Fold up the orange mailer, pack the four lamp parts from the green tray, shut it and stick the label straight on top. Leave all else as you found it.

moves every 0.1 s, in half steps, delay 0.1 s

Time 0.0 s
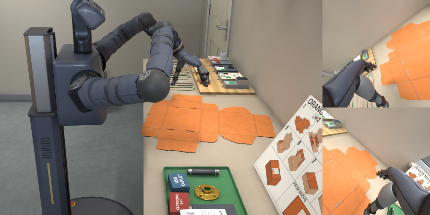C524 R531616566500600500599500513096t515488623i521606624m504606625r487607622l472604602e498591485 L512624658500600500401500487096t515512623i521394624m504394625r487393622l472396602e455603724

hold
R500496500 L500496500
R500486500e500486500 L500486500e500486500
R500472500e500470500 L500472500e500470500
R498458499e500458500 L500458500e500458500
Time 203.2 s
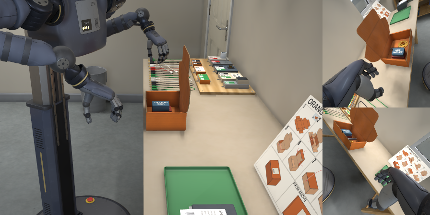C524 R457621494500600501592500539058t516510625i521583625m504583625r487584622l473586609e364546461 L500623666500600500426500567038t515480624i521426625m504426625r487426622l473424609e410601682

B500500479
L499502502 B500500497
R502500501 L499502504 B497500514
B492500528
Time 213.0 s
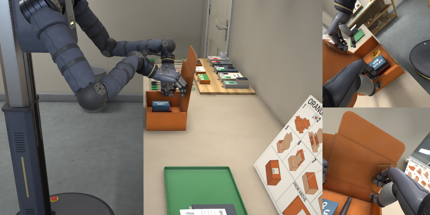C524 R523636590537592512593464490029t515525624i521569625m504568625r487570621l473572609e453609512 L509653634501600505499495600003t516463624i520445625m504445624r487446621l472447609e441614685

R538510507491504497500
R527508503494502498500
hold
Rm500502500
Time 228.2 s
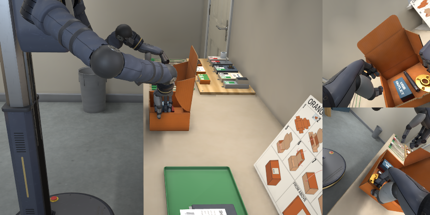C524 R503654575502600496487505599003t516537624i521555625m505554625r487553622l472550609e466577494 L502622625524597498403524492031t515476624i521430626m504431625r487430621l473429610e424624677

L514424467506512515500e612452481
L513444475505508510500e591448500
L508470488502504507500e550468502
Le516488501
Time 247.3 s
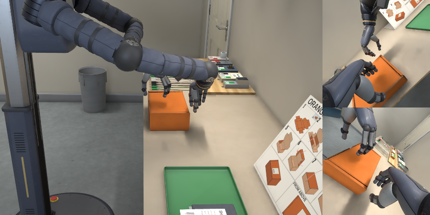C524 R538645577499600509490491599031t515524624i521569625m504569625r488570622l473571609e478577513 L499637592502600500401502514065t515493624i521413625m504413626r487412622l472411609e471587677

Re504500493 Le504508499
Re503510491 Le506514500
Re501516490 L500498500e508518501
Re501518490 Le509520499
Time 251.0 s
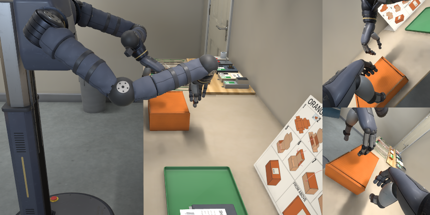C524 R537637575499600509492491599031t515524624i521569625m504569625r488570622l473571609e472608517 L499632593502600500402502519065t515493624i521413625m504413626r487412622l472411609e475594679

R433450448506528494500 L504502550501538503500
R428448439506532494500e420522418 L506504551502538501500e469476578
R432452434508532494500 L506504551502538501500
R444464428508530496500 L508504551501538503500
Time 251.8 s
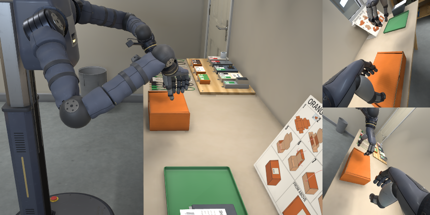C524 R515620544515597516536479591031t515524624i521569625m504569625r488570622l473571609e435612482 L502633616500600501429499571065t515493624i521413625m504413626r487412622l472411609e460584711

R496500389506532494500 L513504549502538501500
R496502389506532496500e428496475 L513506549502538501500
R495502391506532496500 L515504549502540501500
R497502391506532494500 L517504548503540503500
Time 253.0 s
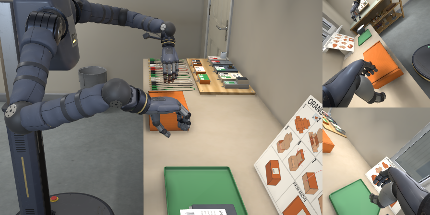C524 R514620474539591512581460543031t515524624i521569625m504569625r488570622l473571609e407614477 L510636641500600504491496599065t515493624i521413625m504413626r487412622l472411609e454582717

R497500391504534493500
R497500391504532493500
R497502393506532494500
R497510404506532494500
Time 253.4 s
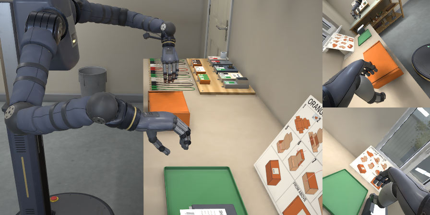C524 R513620450546589506587454520031t515524624i521569625m504569625r488570622l473571609e407615477 L510636641500600505491495599065t515493624i521413625m504413626r487412622l472411609e454582717

R495520416504528493500
R492536432503518486500
R488554443501508477500
R485580452501502473500
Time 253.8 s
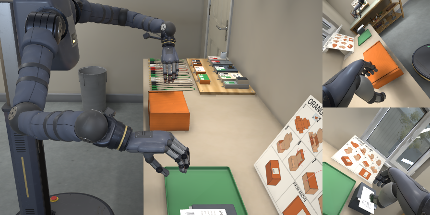C524 R512626429554584501584446500031t515524624i521569625m504569625r488570622l473571609e411618480 L510636641500600505491495599065t515493624i521413625m504413626r487412622l472411609e454582717

R483592458500502470500
R484586467499502472500
R489566475497500478500
R494536487498500489500
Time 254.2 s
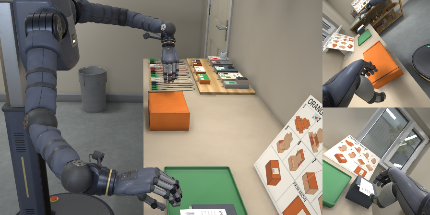C524 R509644421571570501570429499031t515524624i521569625m504569625r488570622l473571609e420622485 L510636641500600505491495599065t515493624i521413625m504413626r487412622l472411609e454582717

hold
hold
hold
R514516503
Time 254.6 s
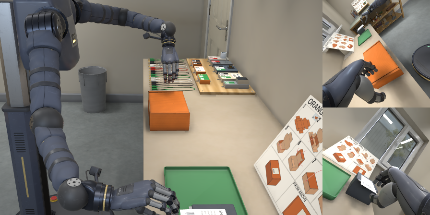C524 R509646420573568500568427500031t515524624i521569625m504569625r488570622l473571609e421622485 L510636641500600505490495599065t515493624i521413625m504413626r487412622l472411609e454582717

R528530503
R537526502
R537514502
R534504501
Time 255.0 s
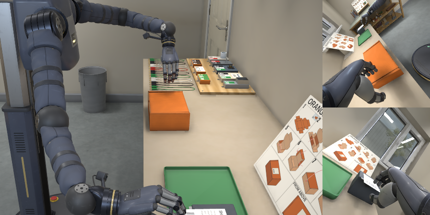C524 R514651420573568500568427500031t515524624i521569625m504569625r488570622l473571609e426619484 L510636641500600505490495599065t515493624i521413625m504413626r487412622l472411609e454582717

R527500501
R515498501
R504500499
hold
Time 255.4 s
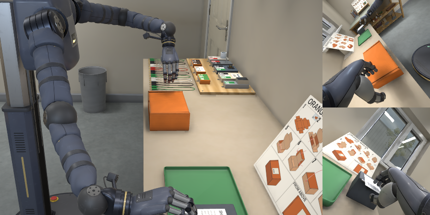C524 R519651421573568500568427500031t515524624i521569625m504569625r488570622l473571609e432616483 L510636641500600505491495599065t515493624i521413625m504413626r487412622l472411609e454582717

hold
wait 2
Rt500504501i500495500m500495500r500494500l500495500
hold
Rt500504500i500495500m500495500r500494500l500495500
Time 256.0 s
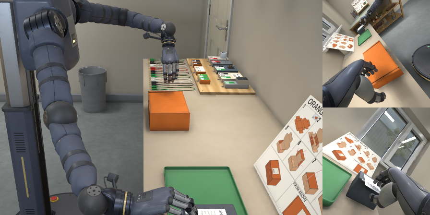C524 R519651420573568500568427500026t515526624i521567625m504567625r488567622l473569609e432616483 L510636641500600505491495599065t515493624i521413625m504413626r487412622l472411609e454582717

Rt500506500i500495500m500495500r500494500l500495500
Ri500495500m500495500r500494500l500495500
Rt500505500i500495500m500495500r500494500l500495500
Rt500505500i500495500m500494500r500494500l500495500
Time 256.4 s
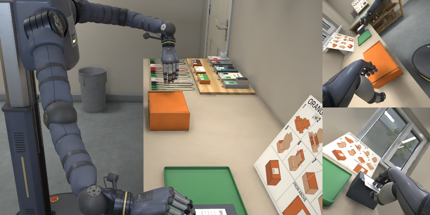C524 R519652420573568500568427500015t515531625i521562625m504561626r488560622l473563609e432616483 L510636641500600505491495599065t515493624i521413625m504413626r487412622l472411609e454582717

Rt500505500i500495500m500494500r500494500l500495500
Rt500505500i500494500m500494500r500494500l500495500
Rt500501500i500494500m500500499l500495500
Rt500504499i500498500m500497499r500496499l500494500
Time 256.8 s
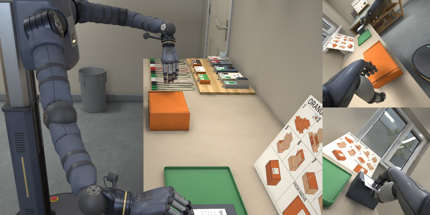C524 R519651420573568500568427500006t515535625i521555626m504557627r488552622l473556609e432616483 L510636641500600505491495599065t515493624i521413625m504413626r487412622l472411609e454582717

Rt501509497i500497498m500496498
Rt501515495i500495497m500495498
R502502501499500502500t502518494i499493497m501494498
R502504501t502516495i499494498r500497498
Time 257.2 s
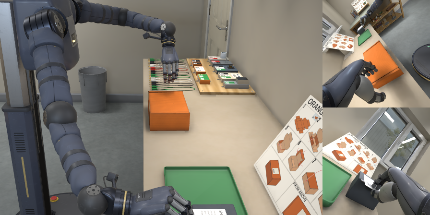C524 R519651420573568500568427500004t515536625i521553625m503556626r487552622l473551609e432616483 L510636641500600505491495599065t515493624i521413625m504413626r487412622l472411609e454582717

Rt502514495m501494497r501496498
Rt501512496i500493497m500493497
hold
hold
hold
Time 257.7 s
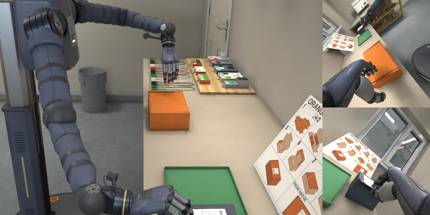C524 R519650420573568499568427501000t515539624i521553625m504555626r488552622l473551609e431616483 L510636641500600505491495599065t515493624i521413625m504413626r487412622l472411609e454582717

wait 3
R504496499
R508482501
R512468502 L503500499
R515456501
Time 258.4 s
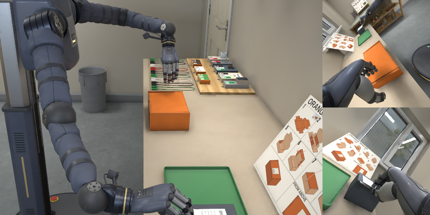C524 R520648420573569500569427500000t515540624i521552624m504553625r488551622l473551609e431617483 L510636641500600505491495599065t515493624i521413625m504413626r487412622l472411609e454582717

R516446501t501509497 L500500500
R516440501m501496497r500501500
R508434501
R498436499e478496490
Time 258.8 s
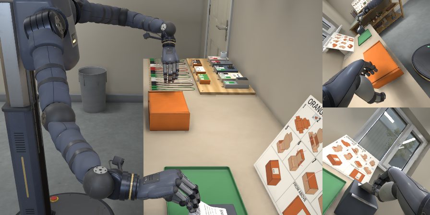C524 R523638421572569500569428500000t515541623i521552624m504552625r488548620l473551609e430617483 L511636641500600505490495599065t515493624i521413625m504413626r487412622l472411609e454582717

R494452500
R496472501
R498488499501500498500
hold
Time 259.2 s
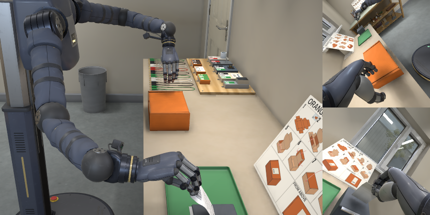C524 R523627421573569500569427500000t515541623i521552624m505552624r488550621l473551609e427616482 L510636641500600505491495599065t515493624i521413625m504413626r487412622l472411609e454582717

hold
hold
hold
hold
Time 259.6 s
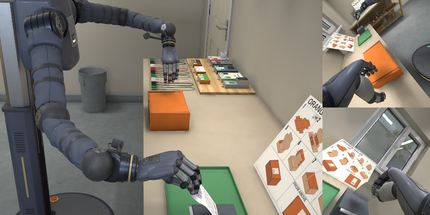C524 R523627421573568500568427500000t515541623i521552624m505552624r488550621l473551609e427616482 L510636641500600505491495599065t515493624i521413625m504413626r487412622l472411609e454582717

L499500502
hold
hold
hold
R499494502 L498494499e502488501
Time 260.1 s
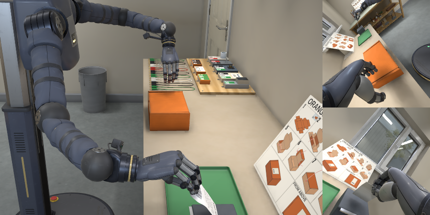C524 R523627421573568500568427500000t515541623i521552624m505552624r488550621l473551609e427616482 L510636641500600505491495599065t515493624i521413625m504413626r487412622l472411609e454582717

R499482502e498482499 L498482499e502476501
R500466500e500464500 L500466500e500464500
R500454500e501454498 L499454502e500456500
R500448500e499454497 L499448502e502452501
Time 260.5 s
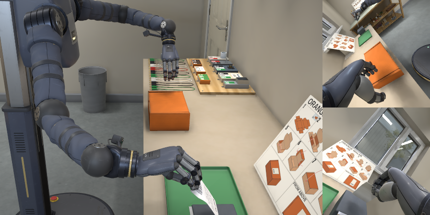C524 R523622421573568500568427500000t515541623i521552624m505552624r488550621l473551609e426610481 L510630641500600505491495599065t515493624i521413625m504413626r487412622l472411609e454574717

R500448500e499456497 L500448500e502454501
R498454499e498458499 L500454500e503458499
R498464499t502509497m500495498l500499500e501460503 L500466500e501462498
R500480500e503468503 L500482500e501472498
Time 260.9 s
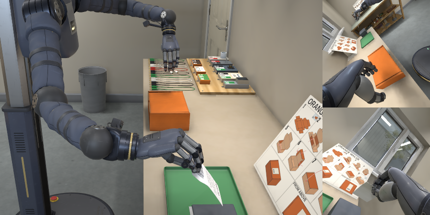C524 R523612421573568500568427500000t515541623i521552624m505552624r488550621l473551609e426603481 L510621641500600505490495599065t515493624i521413625m504413626r487412622l472411609e454567717

hold
L500500500
hold
hold
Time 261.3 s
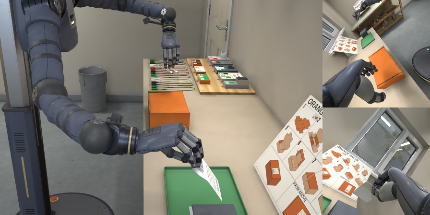C524 R523610421573568500568427500000t515541623i521552624m505552625r488550621l473550609e427599482 L510619641499600505491495599065t515493624i521413625m504413626r487412622l472411609e454563717

hold
B500500506
B500500521
R501500503 L499500502 B500500539
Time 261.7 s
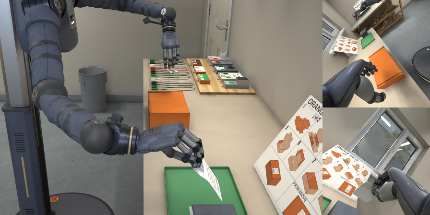C524 R524610421573568500568427500000t515541623i521552624m505552625r488550621l473550609e427599482 L510618641500600505490495599065t515493624i521413625m504413626r487412622l472411609e454563717

R504498506 B500500550
L500500506 B500500548
B500500535
R497500497 B499500514
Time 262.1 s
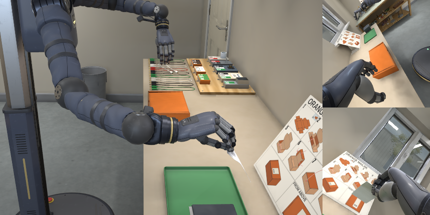C524 R546610441572568510568427509000t515541623i521552624m505552625r488550621l473550609e442599488 L503618658499600505477495597065t515493624i521413625m504413626r487412622l472411609e438563725

R494502492 L501498492 B490500491
L501498492502500501500 B475501471
R490498492 L494496492 B462502457
B458502453
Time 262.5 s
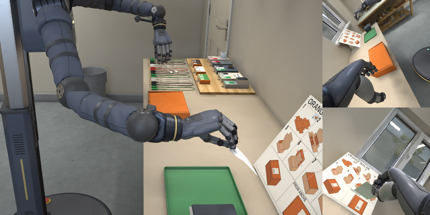C524 R536611436572569508569428508000t515541623i521552624m505552625r488550621l473550609e428599484 L500619653498600505480495598065t515493624i521413625m504413626r487412622l472411609e435563721

R484492497 B463501460
B476501476
R516504510 B495500492
R524506510 L518510508 B516500501
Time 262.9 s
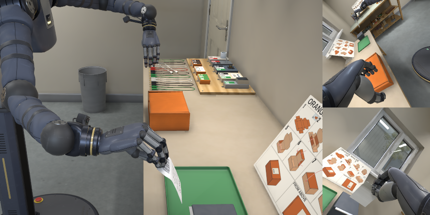C524 R502609418574568501568426500000t515541623i521552624m505552625r488550621l473550609e407598479 L488617638500600506490494599065t515493624i521413625m504413626r487412622l472411609e434563715

B533500502
B543500500
B545500499
B538500499
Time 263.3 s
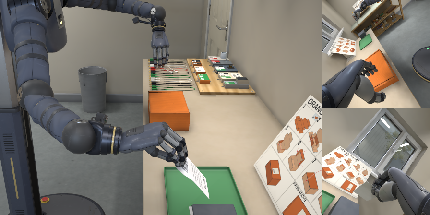C524 R517609421573568501568427501000t515541623i521552624m505552625r488550621l473550609e420599480 L502618641499600505489495599065t515493624i521413625m504413626r487412622l472411609e445563716

B523500499
hold
hold
hold
